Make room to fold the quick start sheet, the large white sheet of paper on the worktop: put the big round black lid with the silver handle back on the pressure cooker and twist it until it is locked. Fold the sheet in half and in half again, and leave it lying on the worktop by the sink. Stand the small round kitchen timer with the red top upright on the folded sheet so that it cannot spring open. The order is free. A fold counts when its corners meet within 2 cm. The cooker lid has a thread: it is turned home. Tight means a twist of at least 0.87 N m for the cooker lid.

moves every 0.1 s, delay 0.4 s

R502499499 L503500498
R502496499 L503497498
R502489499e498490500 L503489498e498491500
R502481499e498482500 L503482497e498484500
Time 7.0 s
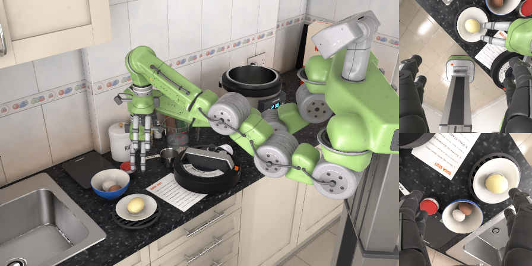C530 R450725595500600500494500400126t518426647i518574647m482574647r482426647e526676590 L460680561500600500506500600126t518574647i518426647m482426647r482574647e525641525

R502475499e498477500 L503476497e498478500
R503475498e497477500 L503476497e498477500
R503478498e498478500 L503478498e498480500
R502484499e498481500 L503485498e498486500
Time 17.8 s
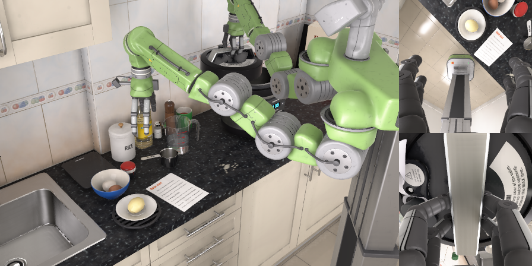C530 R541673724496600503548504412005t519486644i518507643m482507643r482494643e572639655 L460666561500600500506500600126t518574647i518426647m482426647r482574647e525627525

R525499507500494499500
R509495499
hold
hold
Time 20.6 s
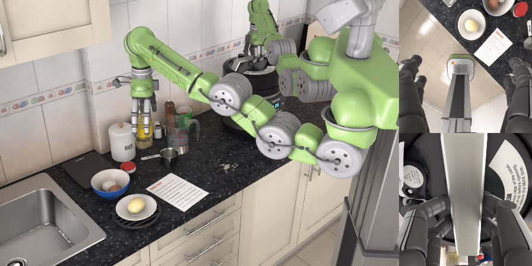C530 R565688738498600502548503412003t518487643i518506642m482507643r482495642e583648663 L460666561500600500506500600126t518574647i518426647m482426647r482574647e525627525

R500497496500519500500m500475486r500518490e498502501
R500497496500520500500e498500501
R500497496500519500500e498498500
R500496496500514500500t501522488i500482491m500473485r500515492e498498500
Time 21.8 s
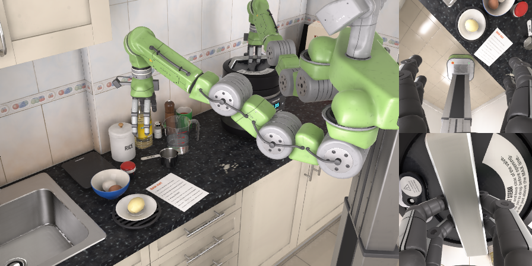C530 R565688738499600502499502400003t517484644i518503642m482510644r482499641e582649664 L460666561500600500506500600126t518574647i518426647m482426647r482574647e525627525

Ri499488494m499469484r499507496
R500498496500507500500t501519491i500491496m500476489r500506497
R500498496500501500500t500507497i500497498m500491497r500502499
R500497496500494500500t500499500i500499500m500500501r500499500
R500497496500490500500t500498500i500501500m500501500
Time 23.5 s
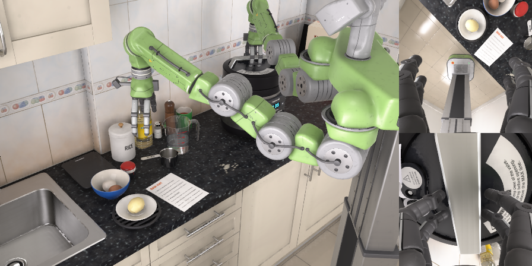C530 R564688737499600502512503401059t518462646i518537646m482534646r482461646e582648663 L460666561500600500506500600126t518574647i518426647m482426647r482574647e525627525

hold
R502499496
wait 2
R501498497
hold
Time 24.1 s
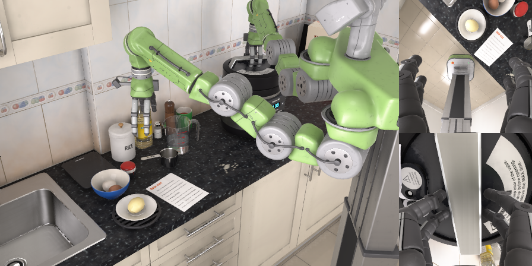C530 R565688737499600502512502401056t518464646i518536647m482535646r482464647e582648663 L460666561500600500506500600126t518574647i518426647m482426647r482574647e525627525

hold
R502480497
R500463496t500503500i500497500m500497500r500503500
R489463488502498500500t500508500i500492500m500492500r500508500e492470493
R476474478502496500500t500512500i500488500m500488500r500512500e486485487
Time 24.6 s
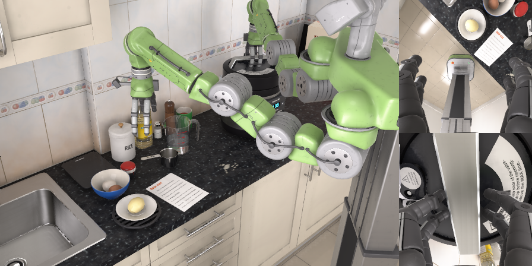C530 R565688737499600502512502401056t518464646i518536647m482535646r482464647e582648663 L460666561500600500506500600126t518574647i518426647m482426647r482574647e525627525

R465484472502494501500t500511500i500488500m500489500r500512500
R459492469502493501500t500506499i500491498m500491498r500509498
R457496468502493501500t500501500i500499500m500499500r500501500
R459496469501494501500t500503499i500496499m500497499r500504499
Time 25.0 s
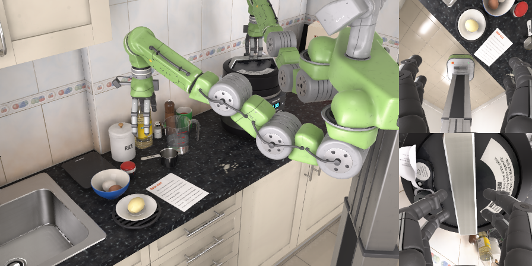C530 R562677735499600503513503401051t518467647i518533647m482533647r482466647e581638662 L460666561500600500506500600126t518574647i518426647m482426647r482574647e525627525

R461499468501494501500t500511497i500485496m500485496r500515496
R463502465502493501500t500501501i500499501m500499501r500501501
R467509462501493501500t500504500i500494499m500494499r500506499
R470514460500493500500t500495502i500508503m500508503r500493503
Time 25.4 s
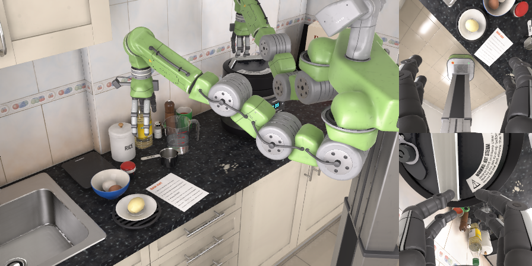C530 R544672723497600507523508403029t518477646i518522646m482522646r482477646e573640652 L460666561500600500506500600126t518574647i518426647m482426647r482574647e525627525

R474520459499494500500i500505501m500505501r500495501
R478524459498495500500
R480527460498494500500
R480527460499494500500t500499500
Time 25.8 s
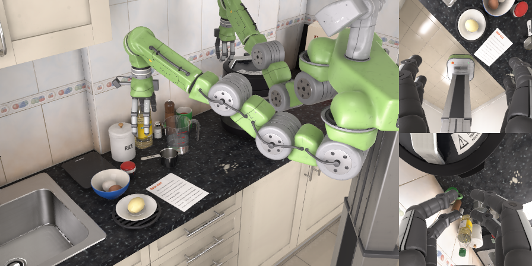C530 R527674709495599509532510406020t518481646i518517645m482517645r482483645e566645642 L460666561500600500506500600126t518574647i518426647m482426647r482574647e525627525

R480526460499495500500
R480526459499495500500
R480526459499494500500
R480526459499494500500
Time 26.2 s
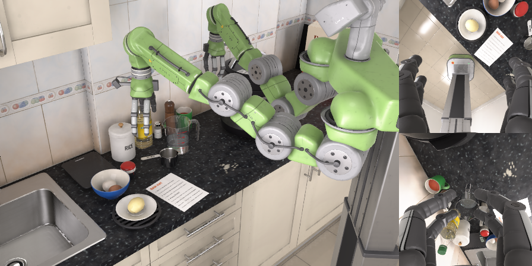C530 R516684691495600508540509409027t518479647i518521646m482521646r482478646e564655631 L460666561500600500506500600126t518574647i518426647m482426647r482574647e525627525

R480526460499494500500
R480526460499494500500
R481527459499494500500
R483527459498495500500e498517482
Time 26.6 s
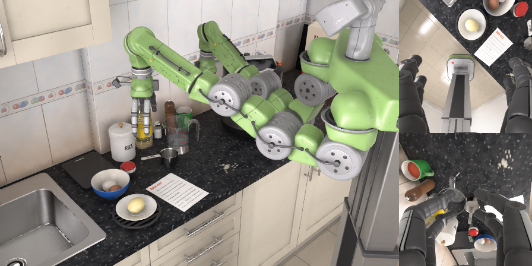C530 R507696674494600507548509413028t518478647i518522646m482522646r482478646e562666621 L460666561500600500506500600126t518574647i518426647m482426647r482574647e525627525

R485527459498495500500
R487527458499494499500
R488529457499493499500
R489528458499494499500
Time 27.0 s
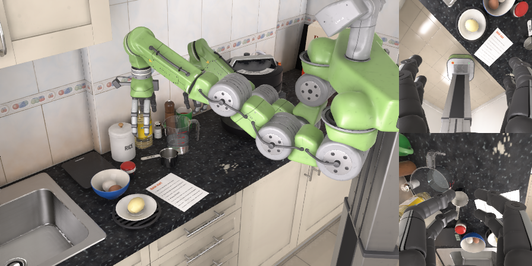C530 R497708656494600506556508417028t518478647i518522646m482522646r482478646e560677612 L460666561500600500506500600126t518574647i518426647m482426647r482574647e525627525

R490528458499494498500
R490529457498494498500
R489528457498494499500
R489528458499494499500
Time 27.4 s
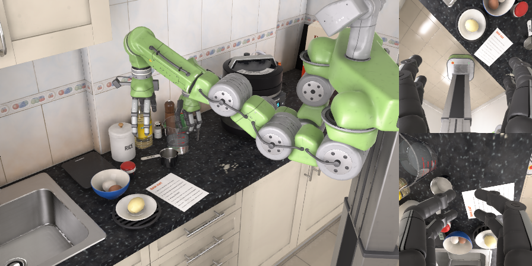C530 R491721638495600504563506423028t518478647i518522646m482522646r482478646e560685604 L460666561500600500506500600126t518574647i518426647m482426647r482574647e525627525

R490528458499494499500
R491526460499494499500
R495515475499496500500
R499504491
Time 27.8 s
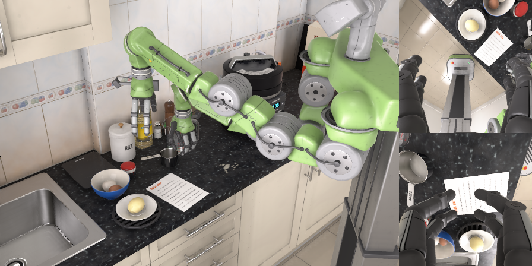C530 R486734619498600502570502429028t518478647i518522646m482522646r482478646e559693597 L460666561500600500506500600126t518574647i518426647m482426647r482574647e525627525

hold
hold
hold
hold
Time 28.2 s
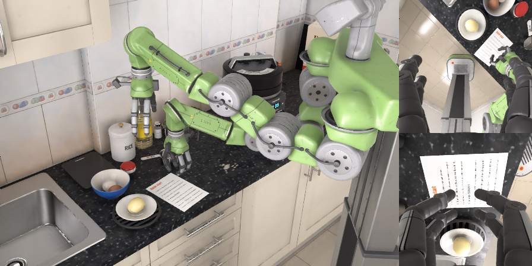C530 R482745604500600501576500435028t518478647i518522646m482522646r482478646e557698592 L460666561500600500506500600126t518574647i518426647m482426647r482574647e525627525

R501499500
R500499501
hold
hold
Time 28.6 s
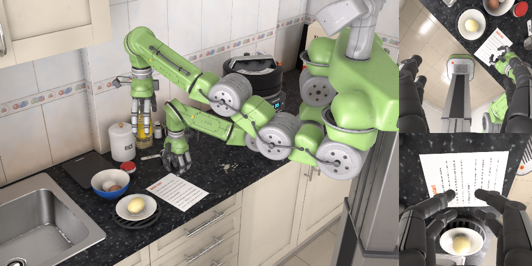C530 R482745604500600500576500435028t518478647i518522646m482522646r482478646e557698592 L460666561500600500506500600126t518574647i518426647m482426647r482574647e525627525

hold
R500522501
R499544503500499500500
R499546502
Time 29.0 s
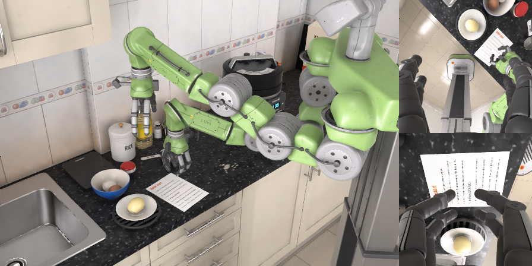C530 R481745604500600500576500435028t518478647i518522646m482522646r482478646e557698592 L460666561500600500506500600126t518574647i518426647m482426647r482574647e525627525

R499538502
R500530501501500500500
R501521499
R502510498
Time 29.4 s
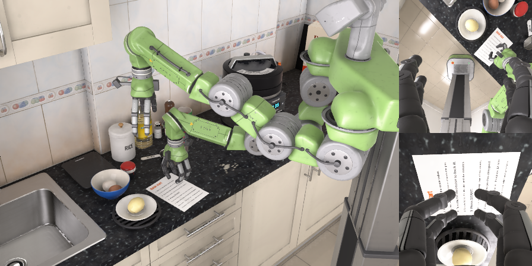C530 R481757606500600500576500435028t518478647i518522646m482522646r482478646e557703593 L460666561500600500506500600126t518574647i518426647m482426647r482574647e525627525

hold
hold
hold
R513500489500502500500
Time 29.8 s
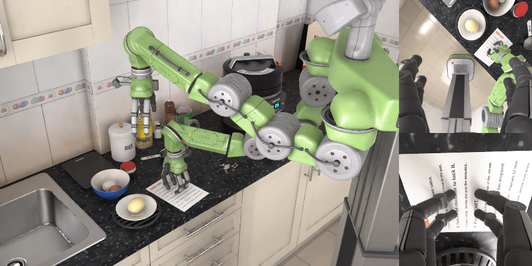C530 R480769606501600500576500435028t518478647i518522646m482522646r482478646e556707593 L460666561500600500506500600126t518574647i518426647m482426647r482574647e525627525

R524500479500504500500e523507491
R529499474500504500500
R530499474500504500500
R529500475500504500500
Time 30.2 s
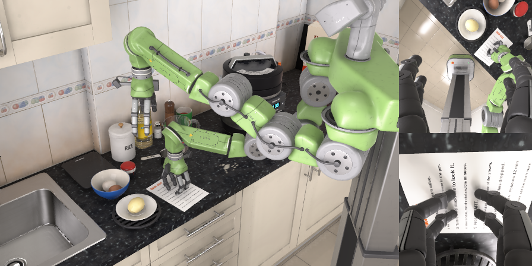C530 R481769606500600500576500435028t518478647i518522646m482522646r482478646e557708593 L460666561500600500506500600126t518574647i518426647m482426647r482574647e525627525

R528500475500504500500
R528500475499505499500
R526500477500505500500
R517501485505502504500
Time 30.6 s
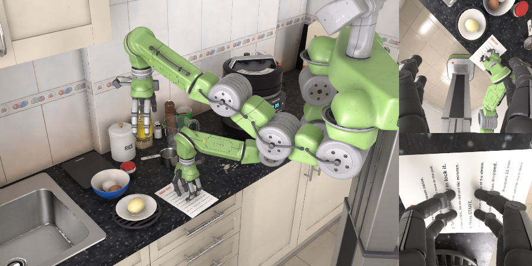C530 R493769595500600501572501430027t518478647i518521646m482522646r482478646e569712588 L460666561500600500506500600126t518574647i518426647m482426647r482574647e525627525

R507503494510500509500
R503503497512500511500
R502503498513500511500
R502504498513500511500
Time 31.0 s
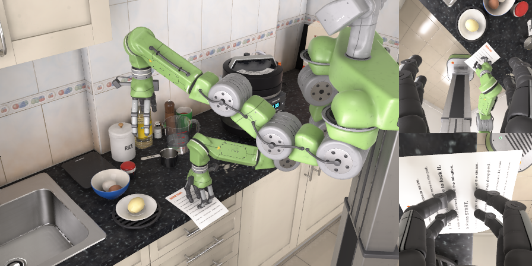C530 R504770585498600502567503426027t518478647i518521646m482522646r482478646e581715585 L460666561500600500506500600126t518574647i518426647m482426647r482574647e525627525

R502504498512500511500
R502503498512500512500
R501503498512500511500t500503500i500498500m500498500r500502500
R501501498508500507500t500503499i500496499m500497499r500504499
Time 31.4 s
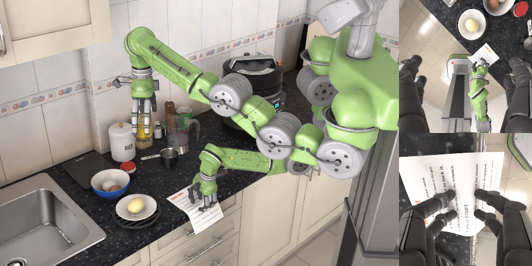C530 R505771585482596521564527429027t518478647i518521646m482522646r482478646e591718584 L460666561500600500506500600126t518574647i518426647m482426647r482574647e525627525

R502499498t500507498i500490497m500490497r500510497
Rt500511496i500483494m500484494r500516494
R502498499m500485495r500514495
R502498499t500502500i500493499m500493499r500504500
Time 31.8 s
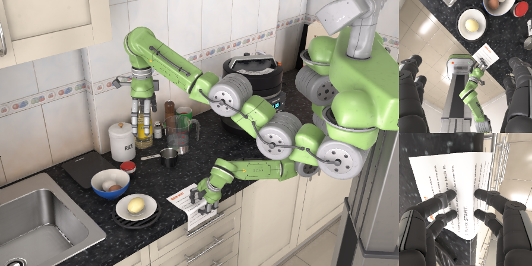C530 R505772585468587537558549435026t518479646i518521646m482521646r482478646e598720585 L460666561500600500506500600126t518574647i518426647m482426647r482574647e525627525

R501498499
Rt500499502i500497500r500499502
R501498499i500496499m500497499
Rt500502500m500496499r500502500
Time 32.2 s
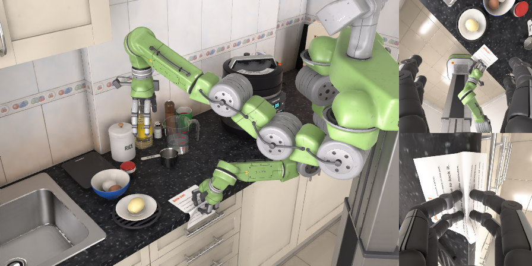C530 R506772584467586538558550436007t518490643i518513644m482512643r482491642e599721585 L460666560500600500506500600126t518574647i518426647m482426647r482574647e525627525

R502498498t500502500i500495499r500502500
R503498498m500496500r500502500
R503498498t500502499i500495499m500496499r500503499
R502498498t500504499i500494499m500495499r500504499
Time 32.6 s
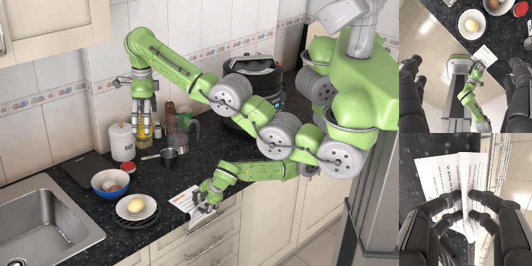C530 R506771583467586538558550436008t518488645i518512645m482512644r482490644e600720585 L460666561500600500506500600126t518574647i518426647m482426647r482574647e525627525

R502495497499500499500t500505498i500494498m500494498r500505498
R504483495494500495500i500494498m500493498r500506498
R506470494490500491500t500505498i500492497m500491497r500508497
R506468494488500489500t500506498i500491496m500490496r500509496
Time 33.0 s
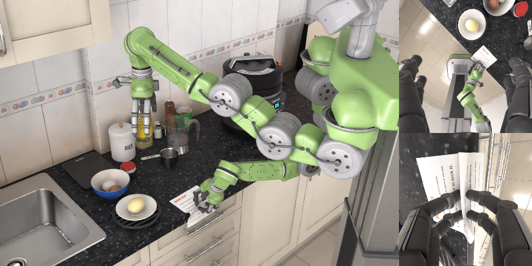C530 R507771583467586538558550436002t518490645i518508644m482508644r482492644e600720585 L460666561500600500506500600126t518574647i518426647m482426647r482574647e525627525

R506471494487500488500t500507497i500490495m500489495r500511495
R505474494487500488500t500508497i500489495
R505476494487500488500
R506477494488500488500
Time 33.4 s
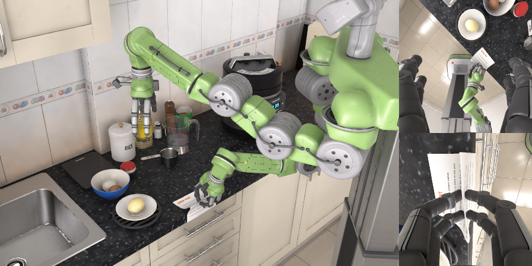C530 R508762581475592528562538431000t518491644i518506644m482507644r482492644e598718585 L460666561500600500506500600126t518574647i518426647m482426647r482574647e525627525

R505479494489500489500m500488495
R504487496492500493500r500511496
hold
hold
